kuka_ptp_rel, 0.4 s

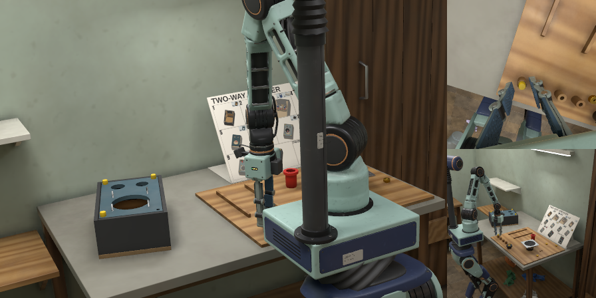R joints -39 22 -32 143 33 21 -58, 318 43 57, 0 0 -100, 59 -81 1, 37. Torso joints 355. Base. Camera -1165 812 796, 87 -39 -31, -43 -90 -7

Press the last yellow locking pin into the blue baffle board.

PTP_REL {A1 -0.32, A2 0.07, A3 -0.32, A4 -0.09, A5 -0.14, A6 0.20, A7 0.67}
GRIP(0.0)
